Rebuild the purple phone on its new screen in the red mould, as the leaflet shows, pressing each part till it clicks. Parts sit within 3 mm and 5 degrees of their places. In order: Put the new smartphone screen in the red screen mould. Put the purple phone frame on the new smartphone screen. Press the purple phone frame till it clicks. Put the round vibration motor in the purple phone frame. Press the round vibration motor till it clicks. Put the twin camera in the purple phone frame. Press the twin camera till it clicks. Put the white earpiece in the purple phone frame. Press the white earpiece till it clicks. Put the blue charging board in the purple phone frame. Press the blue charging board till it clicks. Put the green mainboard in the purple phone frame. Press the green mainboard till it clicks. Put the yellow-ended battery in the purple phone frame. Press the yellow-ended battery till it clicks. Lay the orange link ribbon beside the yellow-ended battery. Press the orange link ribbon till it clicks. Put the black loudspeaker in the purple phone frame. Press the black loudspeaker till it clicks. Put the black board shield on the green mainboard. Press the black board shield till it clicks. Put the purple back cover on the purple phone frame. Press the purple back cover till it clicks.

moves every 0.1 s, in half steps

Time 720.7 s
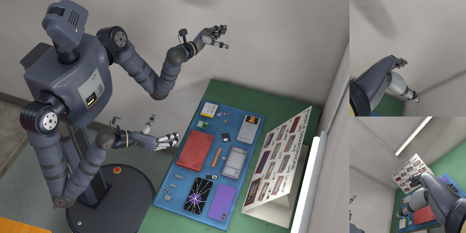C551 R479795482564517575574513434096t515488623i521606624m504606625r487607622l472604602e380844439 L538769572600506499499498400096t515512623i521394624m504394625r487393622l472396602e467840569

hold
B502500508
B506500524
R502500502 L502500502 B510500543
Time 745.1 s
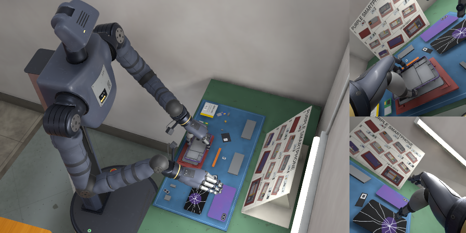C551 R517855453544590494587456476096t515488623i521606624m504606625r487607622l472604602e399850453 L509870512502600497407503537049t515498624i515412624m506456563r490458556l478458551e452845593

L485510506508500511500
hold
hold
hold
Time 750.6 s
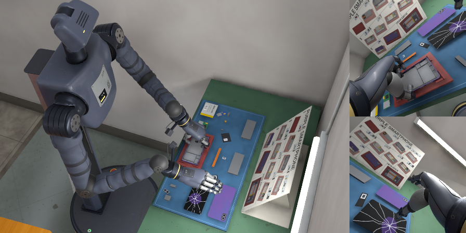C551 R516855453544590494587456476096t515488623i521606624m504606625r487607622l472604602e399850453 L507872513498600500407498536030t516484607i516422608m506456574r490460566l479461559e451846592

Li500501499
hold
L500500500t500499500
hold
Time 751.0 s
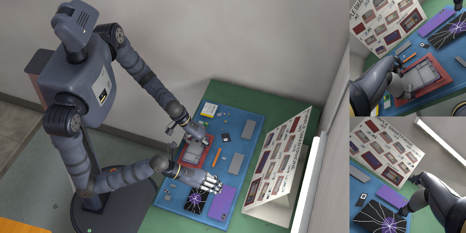C551 R516855453544590494587456476096t515488623i521606624m504606625r487607622l472604602e399850453 L507871513497600501407497536029t516484607i516423607m506456574r490460566l479461559e452845592

hold
hold
L513498516496504490500t501491499i501508500
L526496534493508481500t502487499i502512500e496490555
L536494549490510473500i501512500e492484576
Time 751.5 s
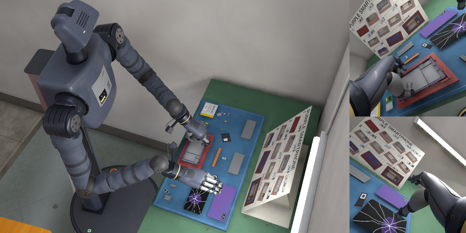C551 R516855453544590494587456476096t515488623i521606624m504606625r487607622l472604602e399850453 L510871516504600498408504539019t517476607i517429608m506456574r490460566l479461559e451845597

L543492556487512470500i501507500
L551494565489514469500i500505500
L555496568492516473500t500497500
L564502573498516484500t499503499i501504498
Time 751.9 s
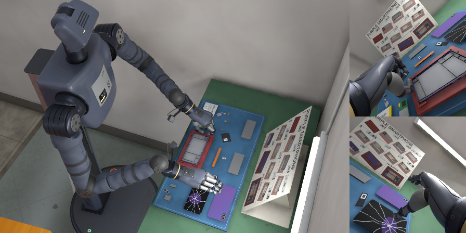C551 R516855453544590494587456476096t515488623i521606624m504606625r487607622l472604602e399850453 L521869529524596490416527547008t518469606i518438608m506456574r490460566l479461559e449839615

L570506576504518497500t501491495i503514493m500500498r500500498l500500498
L572508574510516511500t500498500i500501500m500500501r500500501l500500501
L567512569514514522500t501489496i501508497m500500499r500500499l500500499
L560514562515514530500t499502503i498493504m500500501r500500501l500500501
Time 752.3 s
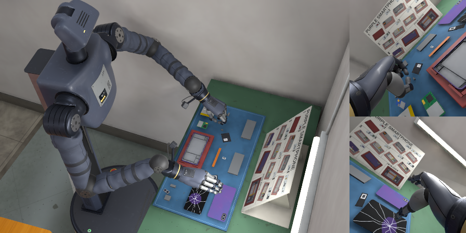C551 R516855454544590494587456476096t515488623i521606624m504606625r487607622l472604602e399850453 L536872545518598493421518558000t518464604i519444605m506456574r490460565l479461559e460825627

L553514553515514530500
L538520537509510521500
L521528521504506514500t500502501
L507522509
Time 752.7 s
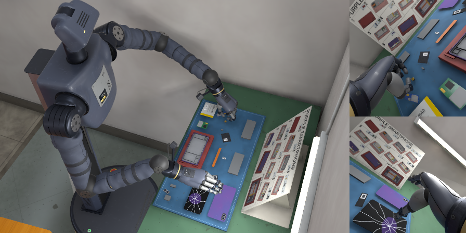C551 R517855453544590494587456476096t515488623i521606624m504606625r487607622l472604602e399850453 L544876554501600500424501565004t517467607i518439608m507456574r490460566l478461559e469819626

hold
hold
hold
hold
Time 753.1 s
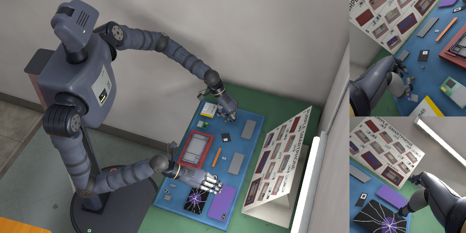C551 R516855453544590494587456476096t515488623i521606624m504606625r487607622l472604602e399850453 L544877554500600500424500565004t518467607i518439608m507456574r490460566l478461559e469819625

L500514500
L498526498
L498528498502500500500
L500520498
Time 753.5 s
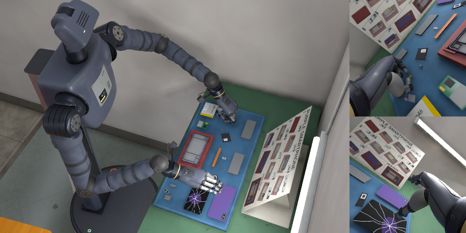C551 R516855453544590494587456476096t515488623i521606624m504606625r487607622l472604602e399850453 L544881554500600500424500565004t518467607i518439608m507456574r490460566l478461559e469820624

L500512500
L498504500
hold
Lt500495500i501504500
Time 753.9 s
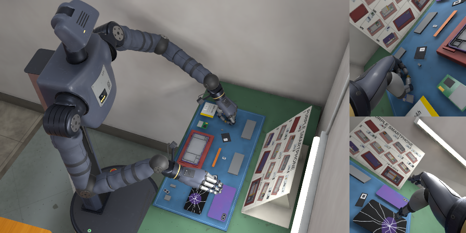C551 R516855453544590494587456476096t515488623i521606624m504606625r487607622l472604602e399850453 L544883554500600501424500565004t518467607i518439608m507456574r490460566l478461559e468821624

Li501505500
Li501505500
Li500505500
Lt500501499i500502499
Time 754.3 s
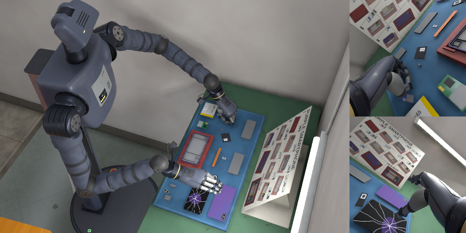C551 R516855453544590494587456476096t515488623i521606624m504606625r487607622l472604602e399850453 L544883554500600501424500565000t517463607i519443609m507456574r490460566l478461559e468821624

Lt500500498i500502498m500500498r500499498l501500498
Lt501498498i501503498m500500497r500500497
Lm500500497l500500497
Lt500497499m500500497r500500497
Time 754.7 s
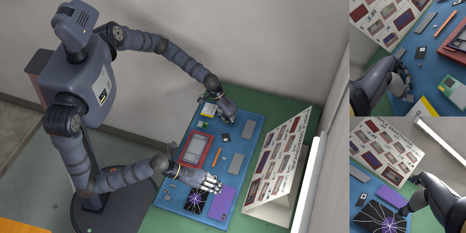C551 R516855453544590494587456476096t515488623i521606624m504606625r487607622l472604602e399850453 L544883554500600501424500565000t518464606i519444608m507456571r490460563l479461557e468821624

Lm500500497l500499498
Li500502499r500499498
L500500500
L500492500
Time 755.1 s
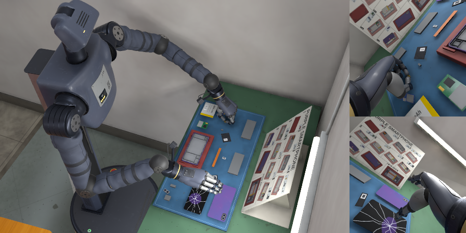C551 R516855453544590494587456476096t515488623i521606624m504606625r487607622l472604602e399850453 L544883554500600501424500565000t517464606i519444608m507456568r490459561l479460555e468821624

L500482500
L500464498
L495454495498498498500e502484514
L479462479494490489500e486498516
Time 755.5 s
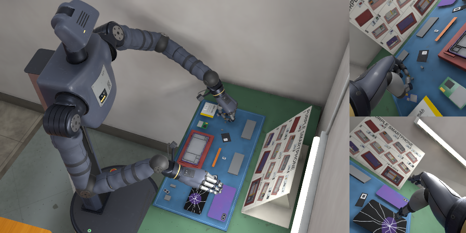C551 R517855453544590494587456476096t515488623i521606624m504606625r487607622l472604602e399850453 L543876553501600500423501564000t517464606i519444608m507456568r490459561l479460555e469819626

L460478462493482479500
L445488446490478475500
L442492440489476479500
L442498436491474493500
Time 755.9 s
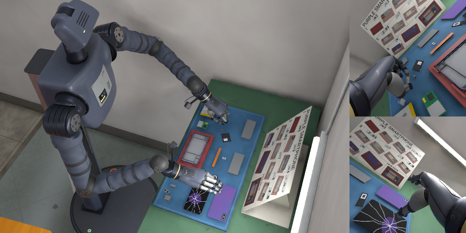C551 R516855453544590494587456476096t515488623i521606624m504606625r487607622l472604602e399850453 L534873543517598494416517551000t517464606i519444608m507456568r490459561l479460555e460827625

L443502434493474509500
L450504437499476520500
L458508448504480526500
L470510462503484522500
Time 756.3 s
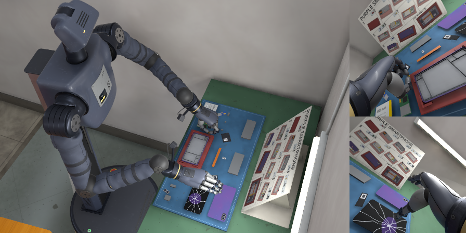C551 R516855453544590494587456476096t515488623i521606624m504606625r487607622l472604602e399850453 L522873530506600495407507535000t517464606i519444608m507456568r490459561l479460555e457837612

L480512475502490516500
L490508487502496510500
hold
L500502500500500500500
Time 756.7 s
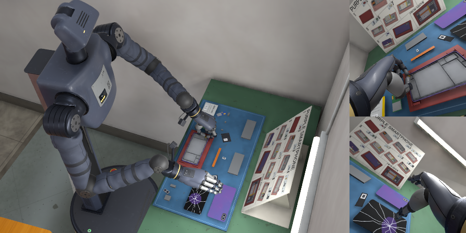C551 R516855453544590494587456476096t515488623i521606624m504606625r487607622l472604602e399850453 L519875527498600496405499531000t517464606i519444608m507456568r490459561l479460555e458839607

hold
hold
hold
L500506500
L502512502
